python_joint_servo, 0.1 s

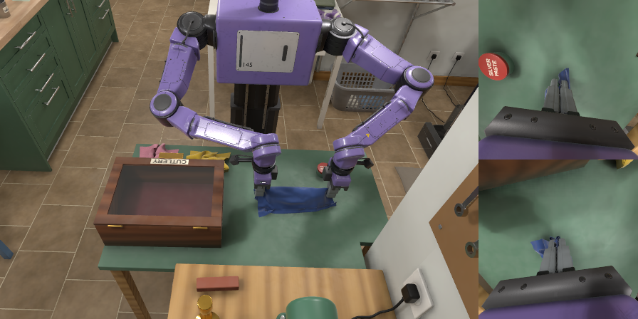R joints 62 18 103 89 -78 -114 14, 477 -14 54, -2 0 -100, -100 1 2, 7. L joints 73 54 89 104 -74 -95 -10, 478 223 54, -2 0 -100, 100 -1 -2, 6. Torso joints 834. Base. Camera 1150 -117 931, -68 3 -73, 0 100 4
right.servo_j([1.076, 0.321, 1.800, 1.547, -1.368, -1.987, 0.251])
right.gripper.move(0.007)
left.servo_j([1.282, 0.939, 1.559, 1.821, -1.286, -1.663, -0.174])
left.gripper.move(0.006)
torso.move(0.834)
base.move(0.000, 0.000, 0.000)

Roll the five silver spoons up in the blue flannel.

right.servo_j([1.086, 0.313, 1.819, 1.527, -1.256, -2.053, 0.275])
right.gripper.move(0.004)
left.servo_j([1.312, 0.924, 1.550, 1.799, -1.169, -1.741, -0.159])
base.move(0.000, 0.000, 0.001)
